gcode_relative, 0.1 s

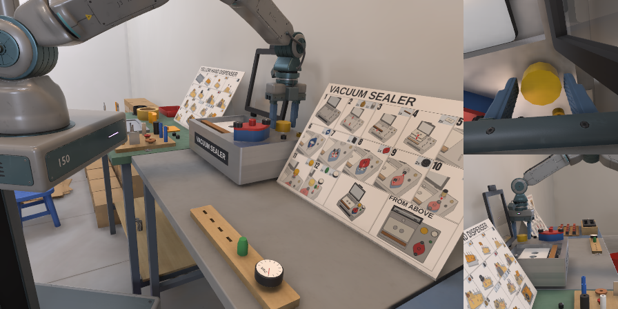R 613 327 135, 0 1 -100, 89 46 0, 57. Camera 560 -583 337, -10 94 -32, 99 12 3

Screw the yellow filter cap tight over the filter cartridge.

G91 G1 X-0.5 Y0.2 Z0.4 A0.2 B-0.1 C3.2 S16.7
